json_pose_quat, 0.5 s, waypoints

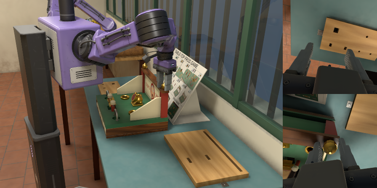R 364 -262 214, 0 0 -100, 12 -99 0, 38. L 401 370 171, 0 0 -100, -20 -98 0, 69. Base. Camera -299 -1202 653, 47 80 -38, 86 -50 0
{"right": {"position": [0.364, -0.262, 0.214], "rotation": [0.002, 0.998, 0.058, 0.000], "gripper": 0.038}, "left": {"position": [0.401, 0.370, 0.171], "rotation": [0.001, 0.995, -0.100, 0.001], "gripper": 0.069}, "base": [0.000, 0.000, 0.000]}

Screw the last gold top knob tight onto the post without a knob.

{"right": {"position": [0.364, -0.261, 0.214], "rotation": [0.002, 0.999, -0.047, 0.000], "gripper": 0.000}}
